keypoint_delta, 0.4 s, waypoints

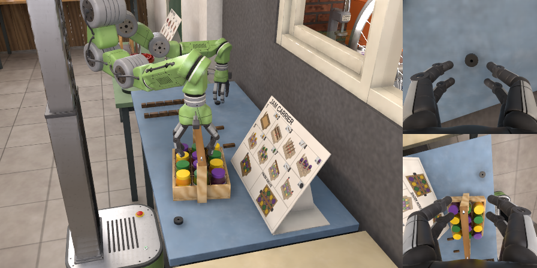R -20 601 1001, 0 100 0, -100 0 -7, 65, tips 18 -41 146, 18 41 146, -18 40 146, -18 -41 146. L 95 797 1832, 0 100 0, 28 0 96, 61, tips 19 38 147, 18 -39 147, -18 -38 146, -18 38 146. Base. Camera 841, 0 48 88, 100 1 0

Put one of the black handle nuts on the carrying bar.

R500500500505500500496500500t500500500i500501500m500500500r500500500 L500521503493501476507501523t500487499i500513499m500513500r500487500 B500500500
